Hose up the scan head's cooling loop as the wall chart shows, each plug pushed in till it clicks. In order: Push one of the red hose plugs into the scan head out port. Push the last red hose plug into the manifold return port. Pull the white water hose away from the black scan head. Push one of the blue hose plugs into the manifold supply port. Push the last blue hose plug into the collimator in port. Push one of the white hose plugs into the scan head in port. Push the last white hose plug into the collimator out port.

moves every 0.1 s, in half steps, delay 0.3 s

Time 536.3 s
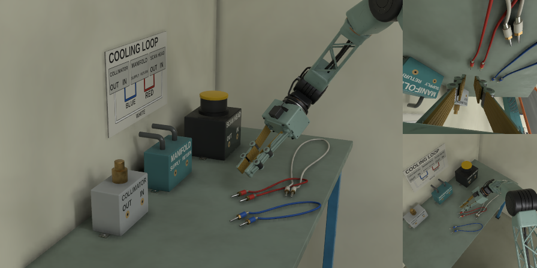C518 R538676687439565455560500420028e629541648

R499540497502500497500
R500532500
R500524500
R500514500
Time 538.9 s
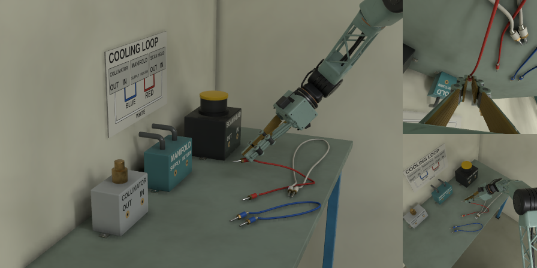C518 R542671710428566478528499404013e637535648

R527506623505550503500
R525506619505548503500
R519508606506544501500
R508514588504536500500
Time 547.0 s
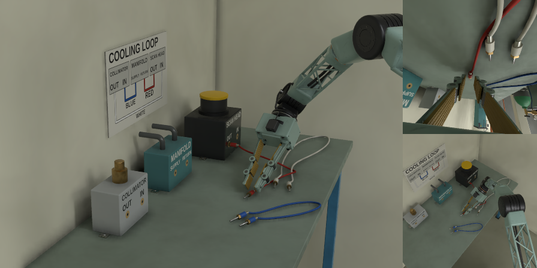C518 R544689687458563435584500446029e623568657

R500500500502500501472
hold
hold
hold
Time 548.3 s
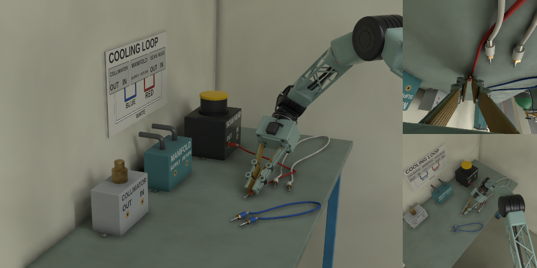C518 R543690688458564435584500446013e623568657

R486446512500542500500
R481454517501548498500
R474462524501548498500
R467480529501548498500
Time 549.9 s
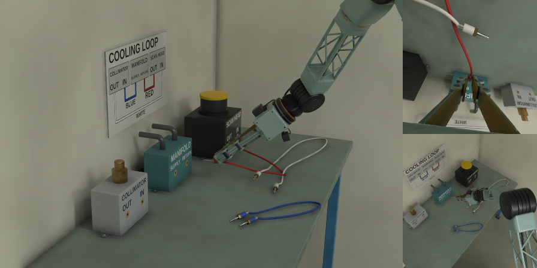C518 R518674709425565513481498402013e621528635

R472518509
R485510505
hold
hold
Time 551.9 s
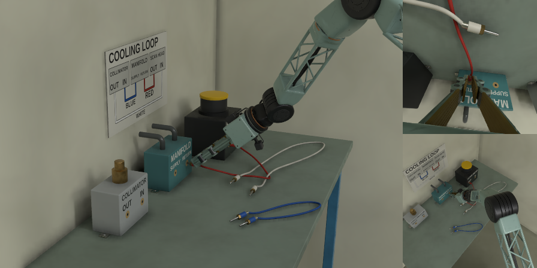C518 R500681716429565528463499407013e607537631

R472500511503500506500
R476500509503500506500
hold
hold
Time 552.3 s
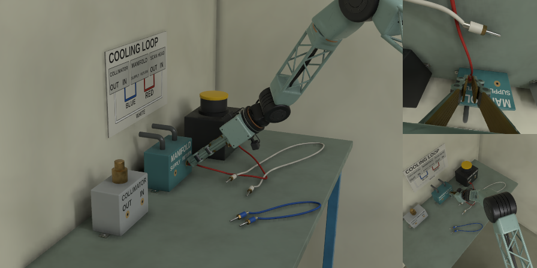C518 R497681718429564529462500407013e606539632

hold
R488500505501500503500
R497500501502500501500
R501500498
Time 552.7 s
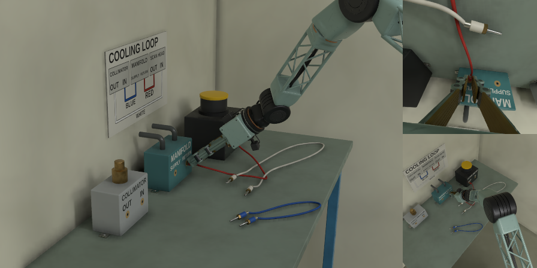C518 R497681718429564529462500407013e606539632

R503500499
hold
hold
R502500497500500500514
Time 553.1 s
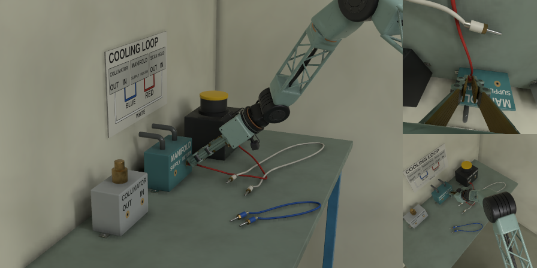C518 R497681718429564529462500407013e606538631

hold
hold
R502498501
hold
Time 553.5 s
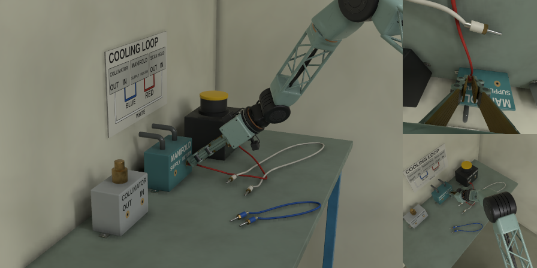C518 R497681718429564529462500407013e606539631

hold
R504494498
R509484496
R520470493500504500500
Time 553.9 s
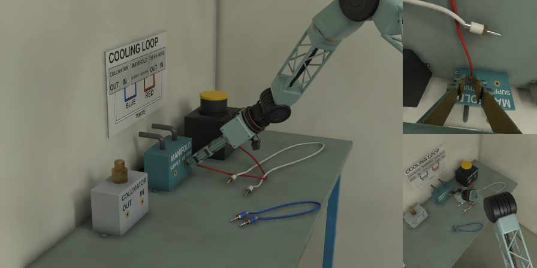C518 R498681718429564529462500407028e606538631

R533456492500510500500
R537456496500516500540
R535470504498522499540
R532488509499526497540
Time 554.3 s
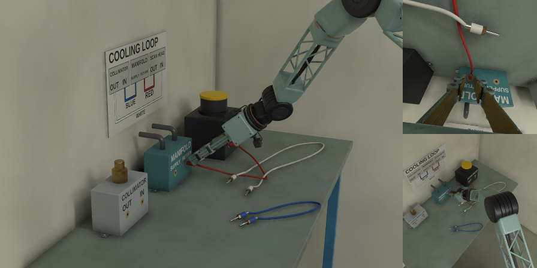C518 R500677717429564530461500408028e608535630

R532490512499528497540
R534494513499528497540
R530498516499528497540
R529500517501528498533
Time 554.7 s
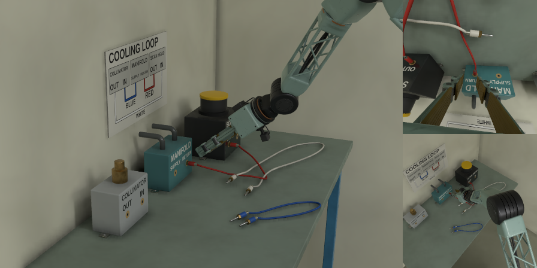C518 R507670717434563540448499415051e610525625

R531502518501528498500
R531502518501528498500
R531502518501528498500
R531502518500528496500
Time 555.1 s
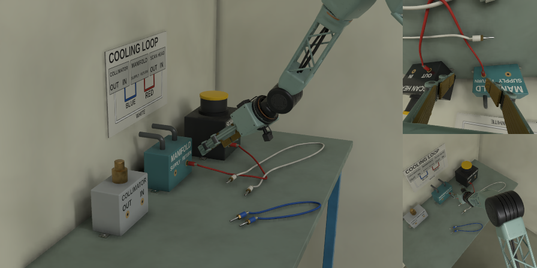C518 R513669720441564550434499425101e609522621

R531502518500528496500
R532502517501528498500
R535502519501530498500
R537502520501532498500
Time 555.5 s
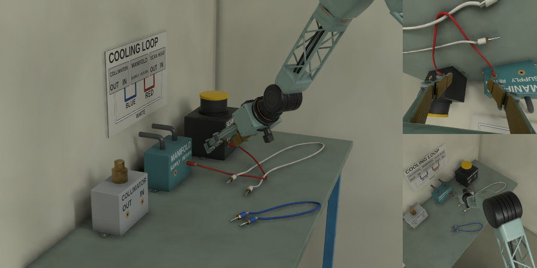C518 R521669725454564561420499441112e607521619

R535502519502532497500
R539504521502534497500
R542504523501538498500
R547502526501542498500
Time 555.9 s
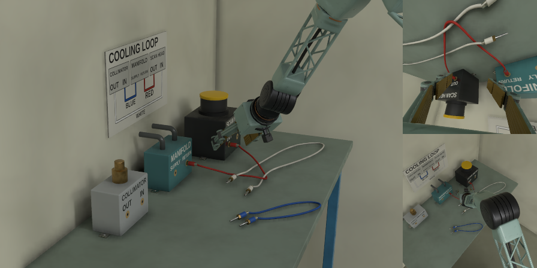C518 R528669729467564569409498458112e605521617

R549502527502544497500
R554502530500548496500
R560502533500552496500
R563502535502556497500
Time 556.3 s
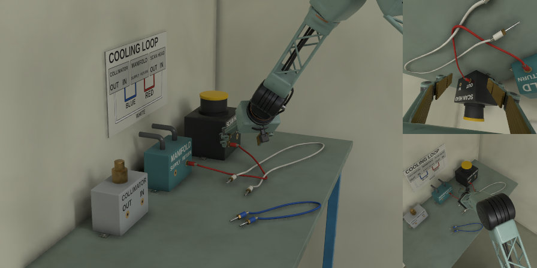C518 R538669734485564575402498483112e602524616

R566504534502558497500
R566506534502558497500
R561510534502554497500
R546522525502544497500
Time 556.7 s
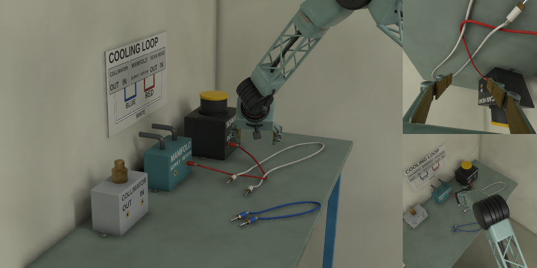C518 R550669741513565575402499518112e598531618

R532532517502532497500
R520534509504520498500
R509528505
R502516501
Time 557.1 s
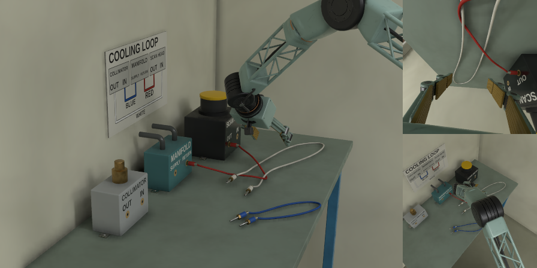C518 R563671747540566564415500553112e594544625

R500504500501500498500
R500500500
hold
R500502500
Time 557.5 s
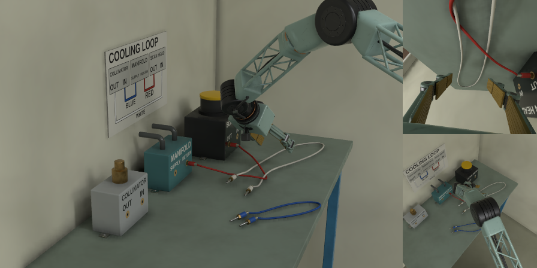C518 R565677748546565560420500561112e592553628

R501510503
R500522504
R501538505502500501500
R503544506
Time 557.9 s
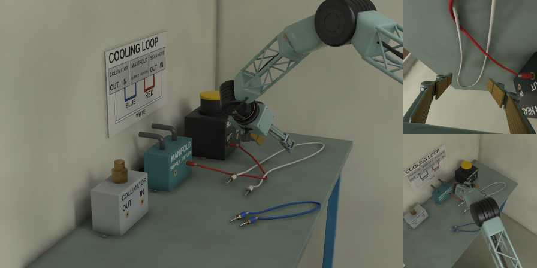C518 R565677748547565560421500561112e592553628

R501542505
R501536503
R500528500
R500520500
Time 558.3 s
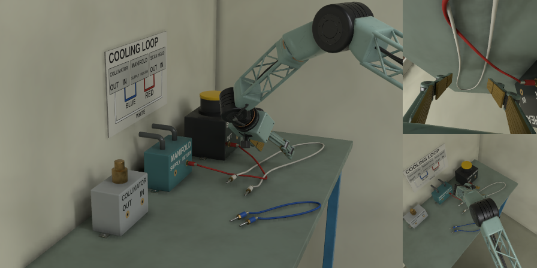C518 R566684750547564561421500561112e591558630

R500512500500500500500
hold
hold
R500500500500500500460
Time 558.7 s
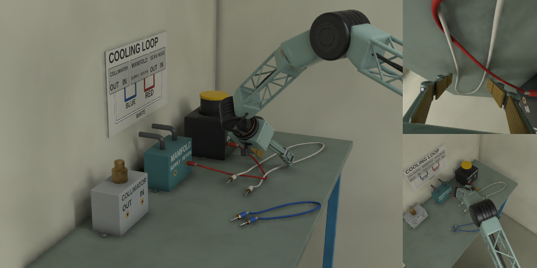C518 R566690750547564561421500561112e590563631

R500500500500500500460
R500500500500500500460
R500500500500500500460
R500500500500500500460
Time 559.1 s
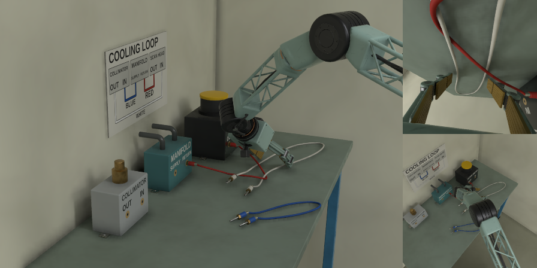C518 R566691750547564561421500561111e590563631

R500500500500500500490
R500500500500500500490
R500500500500500500460
R500500500500500500490
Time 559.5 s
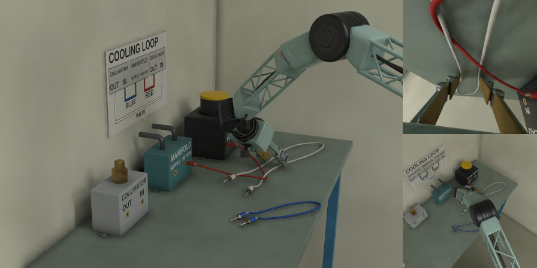C518 R566691750547564561421500561056e589563631

R500500500500500500490
R500502500500500500490
R500500500500500500490
R500500500500500500490
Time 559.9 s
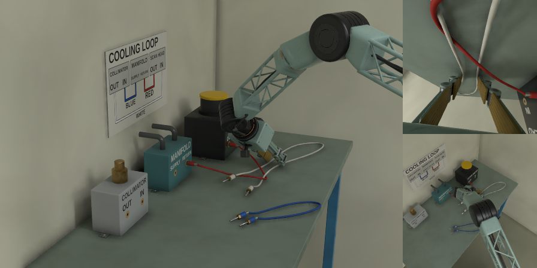C518 R566691750547564561421500561052e589563631

R500500500500500500490
R500500500500500500490
R500500500500500500490
R500500500500500500490
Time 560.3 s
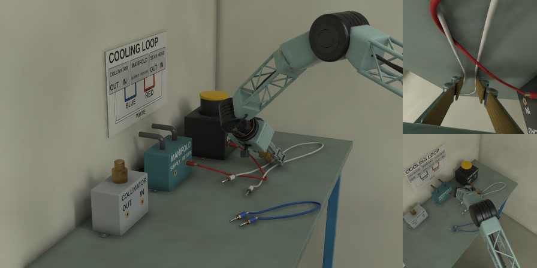C518 R566691750547564561421500561039e589563631

R500500500500500500490
R500500500500500500490
R500500500500500500490
R500500500500500500491
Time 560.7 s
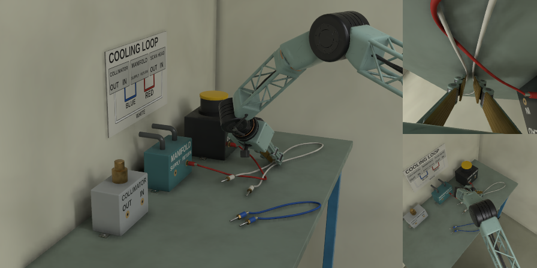C518 R566691750547564561421500561019e589563631

R500500500500500500495
R500500500500500500495
R500500500500500500495
hold
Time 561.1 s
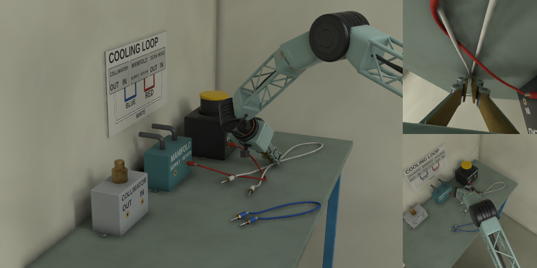C518 R566691750547564561421500561010e589563631

hold
hold
hold
R507494509
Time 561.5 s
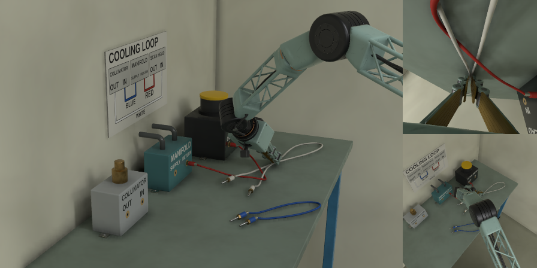C518 R566691750547564561421500561008e589563631

R513486517500498500500
R525472529
R533462538500498500500
R538458546500496500500
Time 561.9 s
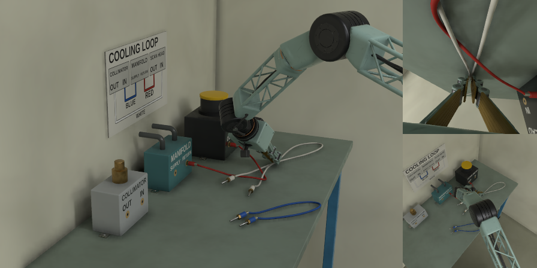C518 R566691750547564561421500561008e590563631

R541458548500496500500
R543462549500496500500
R547464551500496500500
R552468554500494500500
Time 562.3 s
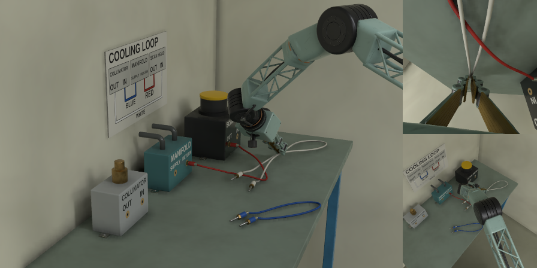C518 R573683758546564562420500560008e596558634

R554472558501492498500
R558478560501492498500
R556482559502492501500
R557480557502492501500
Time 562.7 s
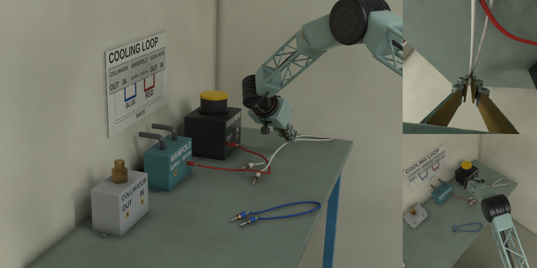C518 R583676769544565563418500557008e604553639

R559482558502492501500
R556482559502492501500
R557480557502492501500
R554482555500492500500
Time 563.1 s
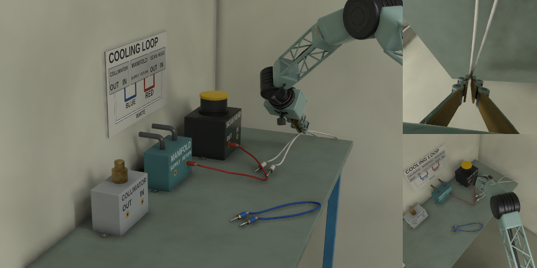C518 R595671782541564565415500553008e614551644

R549484550501494498500
R538490539503496499500
R522492525502496501500
R510494511
